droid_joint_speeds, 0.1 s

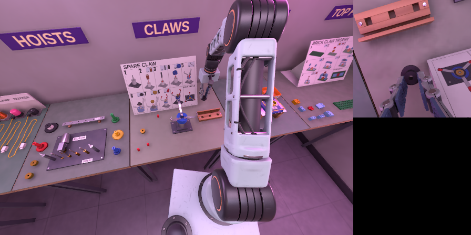R joints -6 44 -4 87 3 49 -17, 591 32 924, 1 0 -100, -31 95 -1, 22. Torso joints 395. Camera -9 143 1520, 56 6 -83, 11 -99 0

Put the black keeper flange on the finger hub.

[-0.25, -0.58, 0.00, 0.61, -0.03, -0.02, 0.24, 0.90, 0.000]
